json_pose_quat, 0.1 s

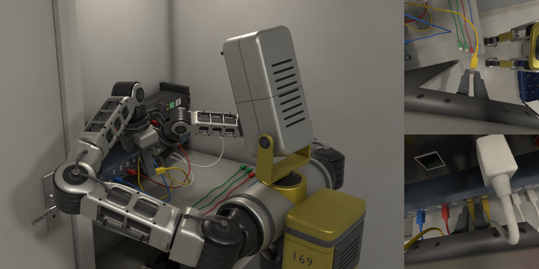R 640 -193 91, 63 8 -77, 12 -99 0, 13. L 388 50 227, -7 -22 -97, -95 31 -1, 10. Base. Camera -525 983 832, 58 -73 -37, -78 -63 0
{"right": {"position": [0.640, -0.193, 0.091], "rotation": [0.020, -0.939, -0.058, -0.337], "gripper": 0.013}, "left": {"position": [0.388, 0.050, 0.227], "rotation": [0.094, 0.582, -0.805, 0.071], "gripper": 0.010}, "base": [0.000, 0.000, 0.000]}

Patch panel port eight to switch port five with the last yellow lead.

{"right": {"position": [0.639, -0.193, 0.089], "rotation": [0.023, -0.935, -0.057, -0.349], "gripper": 0.023}, "left": {"position": [0.390, 0.051, 0.226], "rotation": [0.095, 0.582, -0.805, 0.071], "gripper": 0.000}}
